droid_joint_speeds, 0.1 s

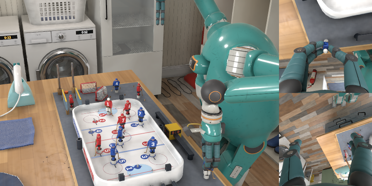R joints -21 123 72 108 -50 107 138, 310 -310 313, 1 0 -100, 0 100 0, 126, tips 0 -75 146, 12 74 147, -12 74 147. L joints 111 140 -108 125 -85 84 -79, 209 537 70, -1 4 -100, 9 -99 -4, 9, tips 0 14 145, 12 -13 146, -12 -12 146. Torso joints 466. Base. Camera 441 1407 718, -2 -90 -43, -100 2 1

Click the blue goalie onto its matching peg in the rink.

[0.00, 0.00, 0.00, 0.00, 0.00, 0.00, 0.00, 0.00, 0.000, 0.000, 0.000, 0.000, 0.000, 0.000, 0.000, 0.000, 0.000, 0.00, -0.01, 0.39, -0.07, 0.23, 0.33, -0.02, 1.00, 0.000, 0.000, 0.000, 0.000, 0.000, 0.000, 0.000, 0.000, 0.000, 0.000, 0.000, 0.000, 0.00]
